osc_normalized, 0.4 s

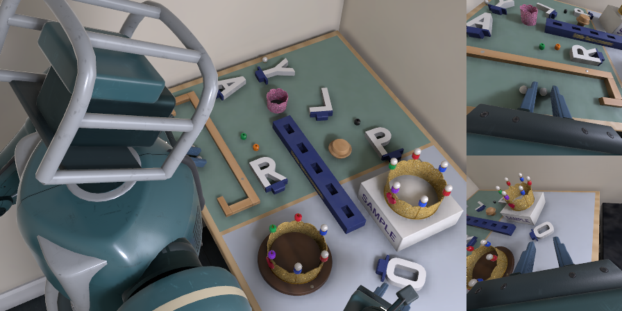R 438 -219 142, 71 38 -59, 46 -89 -1, 36. L 272 317 17, 79 -4 -61, -5 -100 0, 27. Base. Camera -2 -488 1145, 25 55 -80, 90 -43 -1

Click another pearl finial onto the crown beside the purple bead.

[0.000, 0.000, 0.000, 0.000, 0.000, 0.000, 0.34, -0.001, 0.000, -0.002, 0.003, 0.005, 0.000, 1.00, 0.000, 0.000, 0.000]
